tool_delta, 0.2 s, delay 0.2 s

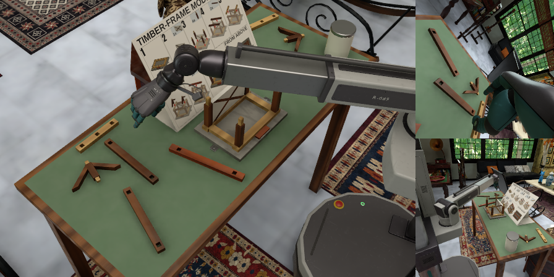R -178 1004 884, -27 94 22, -72 -4 -69, 30, tips 15 14 122, 15 81 123, 6 36 86, -8 31 78, -18 32 70. Base. Camera 1188, 0 78 63, 100 0 0

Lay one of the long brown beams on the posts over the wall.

R499498499500500500501t500500500i500500500m500500499r500500499l500500501 B505511500
